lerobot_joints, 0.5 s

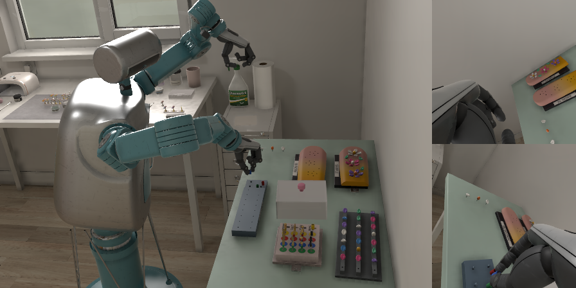R joints -33 131 48 133 62 -43 69, 499 -148 79, 6 3 -100, 88 47 6, 0, tips 15 37 124, 16 56 126, 6 44 71. L joints 129 21 -60 96 78 -115 69, 515 84 336, 0 0 -100, -100 0 0, 7, tips 18 -31 106, 18 -63 108, 7 -43 74. Torso joints 150. Base. Camera 338 -1524 879, 4 89 -45, 99 -9 -9
{"right_j1.pos": -33.0, "right_j2.pos": 131.2, "right_j3.pos": 48.5, "right_j4.pos": 133.3, "right_j5.pos": 62.2, "right_j6.pos": -43.3, "right_j7.pos": 69.2, "right_grip.pos": 0, "right_thumb_x.pos": 15.2, "right_thumb_y.pos": 36.6, "right_thumb_z.pos": 124.5, "right_index_x.pos": 16.0, "right_index_y.pos": 56.0, "right_index_z.pos": 125.9, "right_middle_x.pos": 6.4, "right_middle_y.pos": 43.9, "right_middle_z.pos": 71.5, "left_j1.pos": 128.8, "left_j2.pos": 21.1, "left_j3.pos": -59.9, "left_j4.pos": 96.4, "left_j5.pos": 77.8, "left_j6.pos": -115.2, "left_j7.pos": 68.7, "left_grip.pos": 8, "left_thumb_x.pos": 17.5, "left_thumb_y.pos": -30.6, "left_thumb_z.pos": 106.3, "left_index_x.pos": 17.9, "left_index_y.pos": -62.9, "left_index_z.pos": 107.9, "left_middle_x.pos": 6.6, "left_middle_y.pos": -43.2, "left_middle_z.pos": 73.6, "t1.pos": 149.7, "forward.pos": 0.0, "left.pos": 0.0, "turn_left.pos": 0.0}

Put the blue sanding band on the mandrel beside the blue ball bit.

{"right_j1.pos": -25.1, "right_j2.pos": 115.6, "right_j3.pos": 40.4, "right_j4.pos": 123.7, "right_j5.pos": 82.3, "right_j6.pos": -39.7, "right_j7.pos": 33.2, "right_grip.pos": 0, "right_thumb_x.pos": 15.3, "right_thumb_y.pos": 40.0, "right_thumb_z.pos": 123.6, "right_index_x.pos": 16.2, "right_index_y.pos": 52.5, "right_index_z.pos": 124.9, "right_middle_x.pos": 6.4, "right_middle_y.pos": 43.8, "right_middle_z.pos": 71.7, "left_j1.pos": 128.8, "left_j2.pos": 21.1, "left_j3.pos": -59.9, "left_j4.pos": 96.4, "left_j5.pos": 77.8, "left_j6.pos": -115.2, "left_j7.pos": 68.7, "left_grip.pos": 8, "left_thumb_x.pos": 17.4, "left_thumb_y.pos": -30.4, "left_thumb_z.pos": 106.5, "left_index_x.pos": 18.5, "left_index_y.pos": -63.0, "left_index_z.pos": 107.9, "left_middle_x.pos": 6.6, "left_middle_y.pos": -43.2, "left_middle_z.pos": 73.4, "t1.pos": 149.5, "forward.pos": 0.1, "left.pos": -0.3, "turn_left.pos": 0.0}
